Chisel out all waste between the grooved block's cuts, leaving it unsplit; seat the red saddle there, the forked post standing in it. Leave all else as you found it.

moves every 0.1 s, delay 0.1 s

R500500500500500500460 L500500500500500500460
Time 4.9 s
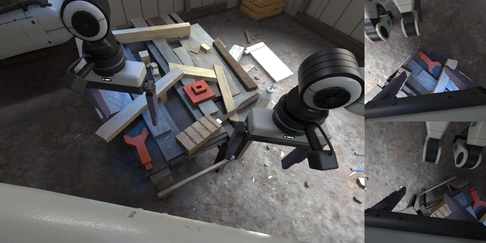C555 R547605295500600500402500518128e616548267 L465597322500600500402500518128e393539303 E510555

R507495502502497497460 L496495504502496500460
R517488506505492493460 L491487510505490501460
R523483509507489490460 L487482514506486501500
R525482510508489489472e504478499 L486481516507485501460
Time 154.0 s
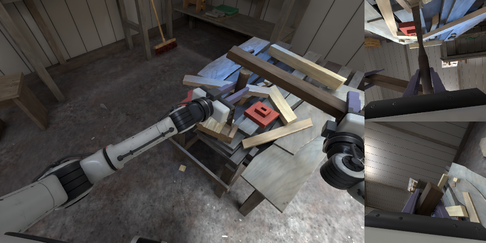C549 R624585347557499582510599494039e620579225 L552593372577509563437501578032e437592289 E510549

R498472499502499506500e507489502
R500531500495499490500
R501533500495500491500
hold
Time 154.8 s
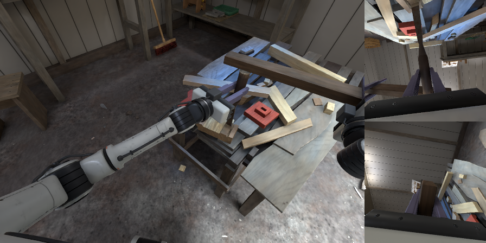C549 R624572347556501583498600500030e622576226 L552593372577509563437501578032e437593289 E510549

R520389489520495535500e524453493
R534375482523499543500e521451498
R519435488512500523500e509476499
R485544507493500488500e494517501
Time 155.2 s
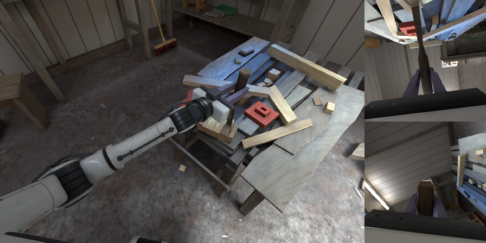C549 R634525341551499586455585527032e631558223 L552593372577509563437501578032e437593290 E510549

R470624520479501465500
R478650514475501455500
R492631502479500460500
R497528498496499493500e498504495
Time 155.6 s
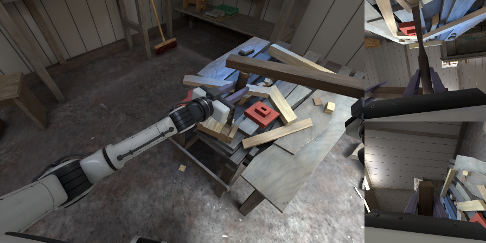C549 R625574347552500586502600499031e626571223 L552593372577509563437501578032e437592290 E510549

R499415499513499527500e514473507
R513360492521499540500
R529360482523499543500
R523414485515499528500
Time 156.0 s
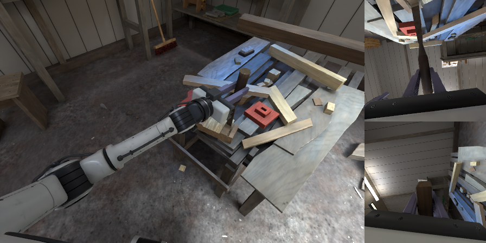C549 R629541344551500586469593518036e629565223 L552593372577509563437501578032e437593289 E510549

R491521504497499495500
R472609519482501469500e485540503
R475649516475501456500e480547497
R490643504477500456500e479542492
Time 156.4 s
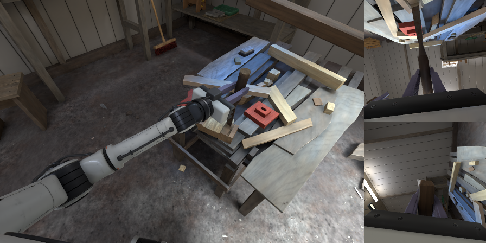C549 R626556346551501586483598509032e629564223 L553593372577509563437501578032e437592289 E510549

R496552499492499486500e493514494
R498433499510499522500e510482504
R496421501511499522500e511479508 L499505500
R493507502498499498500
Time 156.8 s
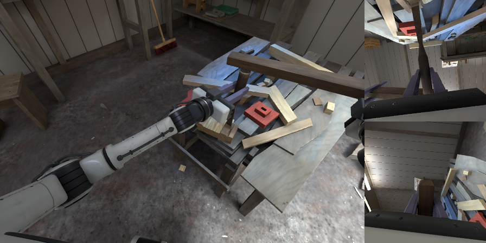C549 R625560347551499586491599507034e626571222 L553593372577509563437501578032e437592290 E510549

R496551503492500487500
R497534501494500491500
R499504500499500498500
hold
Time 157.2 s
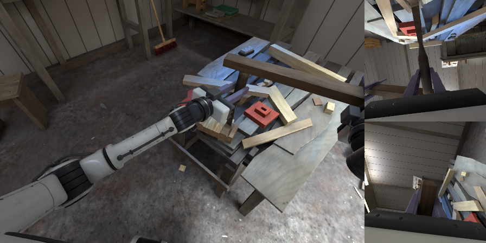C548 R623572347551500586501600500030e625573223 L552593373577509563437501578032e437592290 E510549

hold
R501478499503499505500
R502442498509497516500
R510402495517498530500e517466502
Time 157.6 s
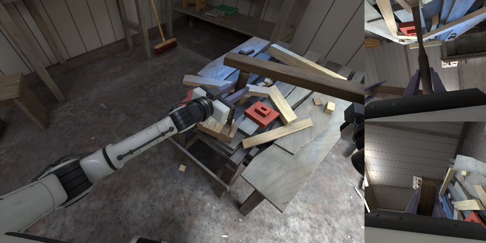C549 R623570347550500586499600501030e625572222 L552593372577509563437501578032e437592290 E510549

R520379490522499540500
R521393488519500536500
R501489498503500506500
R482588511486500475500
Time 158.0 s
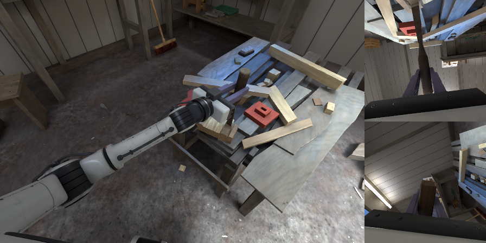C548 R631522343549498587455585527030e631558225 L553593372577509563437501578032e437592290 E510549

R480643514476500459500e486538487
R491649505476500455500e481540489
R496596499485499473500
R498474499505499510500
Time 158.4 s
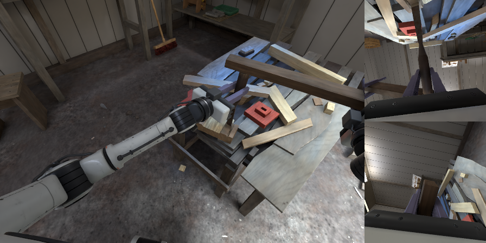C549 R624580347548500588508600496035e625571221 L552593372577509563437501578032e437592290 E510549

R503381499517500535500
R513356492521500542500e519458512
R521363486522500542500e515460516 L499505500
R510445493510500518500e506485505
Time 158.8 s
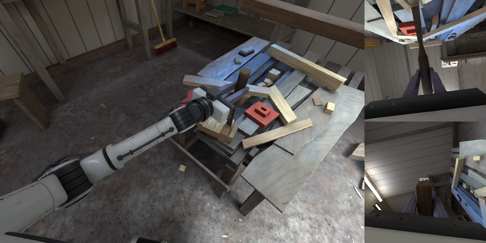C549 R628535344549499587464591521036e629563223 L553593372577509563437501578032e437592290 E510549

R488554507492499485500e495516493
R480628515480500464500e487537488
R485651509475500455500e482542488
R493631501479500460500e481537491
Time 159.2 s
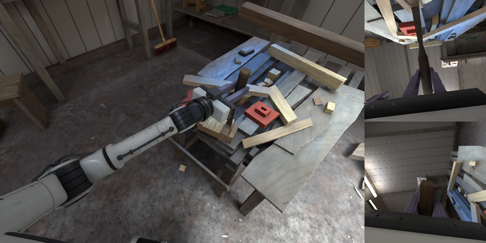C549 R625559347548500587488599507031e629565222 L553592372577509563437501578032e437592290 E510549

R497526499496499494500e497506497
R500414499513499528500e512476506
R509358494522500541500e519459511
R519359488523500543500
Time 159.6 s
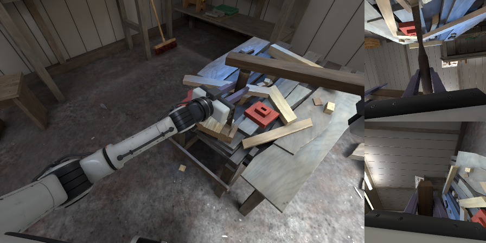C549 R625556347548499588484598509036e627569221 L553592372577509563437501578032e437592290 E510549

R517404489516499530500
R496510501499499499500
R481601513484500472500
R481647513476500458500e484540487
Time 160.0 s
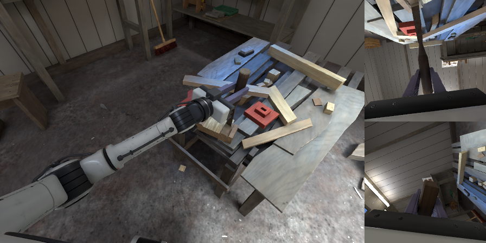C548 R629529344548499587459588524032e631559225 L553593373577508563437501578032e437593290 E510549

R492651504476500454500e481540489
R496574499488499479500
R497452499508499516500
R497413500513500525500
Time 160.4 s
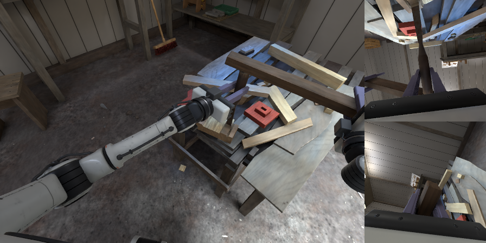C549 R624577347548499588504600498033e624574220 L552592372577509563437501578032e437592290 E510549

R495489500500499503500
R497546502492500488500
R498538501494500491500
hold
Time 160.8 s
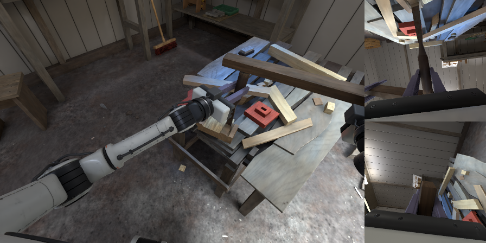C549 R623572347548500587501600499030e625572221 L552592372577509563437501578032e437592290 E510549

hold
hold
R501464500506500510500e507487504
R503425500512500522500
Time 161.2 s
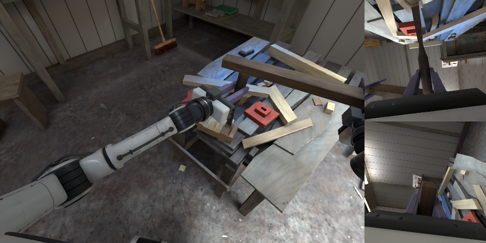C549 R623572347548501588498600500030e625572221 L552592372577509563437501578032e437592290 E510549

R506394498517500532500
R507386496520500537500
R506404495517499531500e500484532
R499491500502499505500e501496502
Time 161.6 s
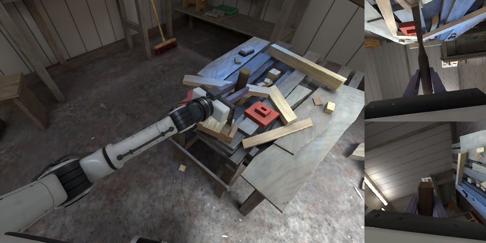C549 R626527346549499587457587525033e628564229 L553592372577509563437501578032e437592290 E510549

R495577504488500479500e500512473
R493625506480500465500e495523468
R496637503478500459500e488530477
R497629500479500463500e483533488
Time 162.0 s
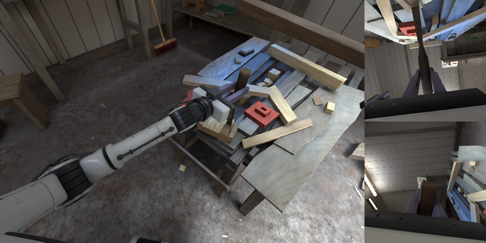C549 R624559347548500588488599507030e628567224 L553592372577509563437501578032e437592290 E510549

R498526499497500495500e496508497
R500411500513500526500e513476508
R503360499520499538500e517465518
R505368496520499538500e509472529
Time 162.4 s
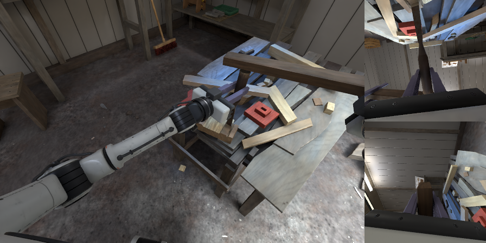C549 R624556347549499587483598510037e626570222 L553593372577509563437501578032e437592290 E510549

R506388494518500534500
R500470498505499510500
R495564503491499482500
R494617506482500467500e497521466
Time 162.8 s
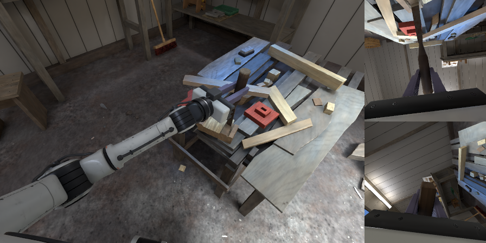C548 R626528346548499588457587524030e628562232 L553593372577509563437501578032e437592290 E510549

R494638505477500459500e490527476
R498640501477500459500e483534486 L499505500
R499552499492500487500e493513495
R499429499510500522500e510481506
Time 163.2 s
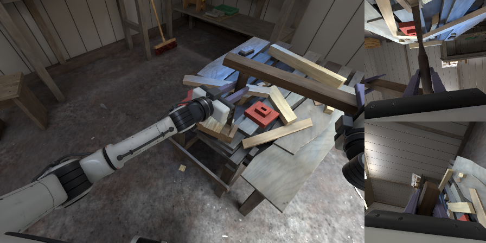C549 R624584347548500588509599495037e624574221 L552592372577509563437501578032e437592290 E510549

R498419499e512477508
R496506499497499497500e500499500
R499549501492500487500e494512496
R499531500495500492500
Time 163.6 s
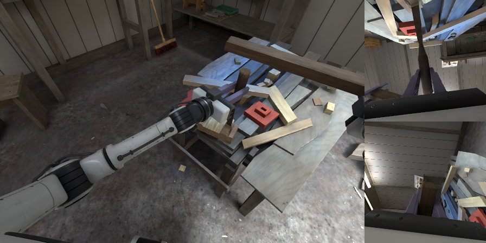C548 R623565347548500588494600503029e626570222 L553592372577509563437501578032e437592290 E510549

R499503500
hold
R500502500499500499500
Re504493502
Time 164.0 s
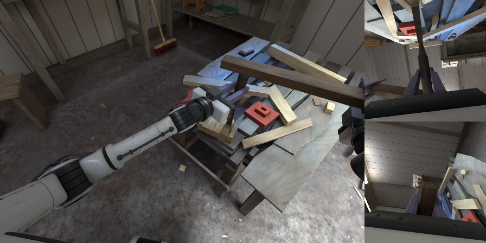C549 R623572347548500588500600500030e625572221 L552592372577509563437501578032e437592290 E510549

R500501501e508484506
Re510478507
Re509478507
Re508479508
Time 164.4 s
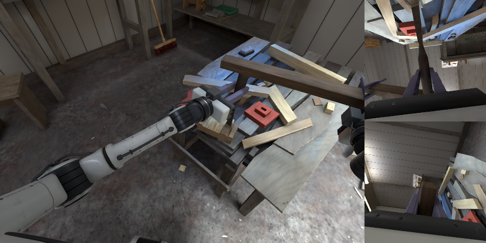C549 R623572347548500588500600500030e628567223 L552592372577509563437501578032e437592290 E510549

Re507480508
Re506481507
Re505483506
Re504484507
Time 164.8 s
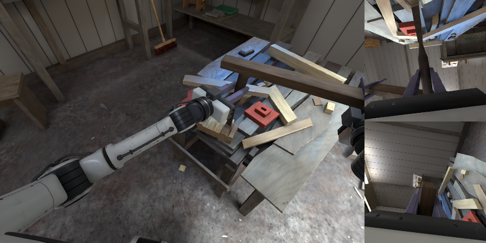C548 R623572347548500588500600500030e631558226 L552593372577509563437501578032e437592290 E510549

R500501500e503485507
Re502485508
Re502485507
Re502486506
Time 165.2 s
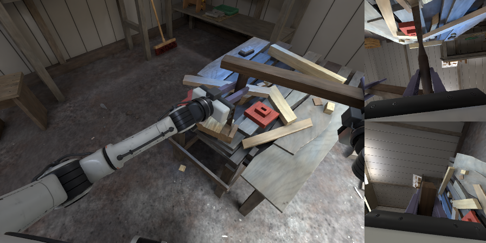C548 R623572347548500588500600500030e632552229 L552592372577509563437501578032e437592290 E510549

Re501487507
Re501485508
Re500485509
Re500488507
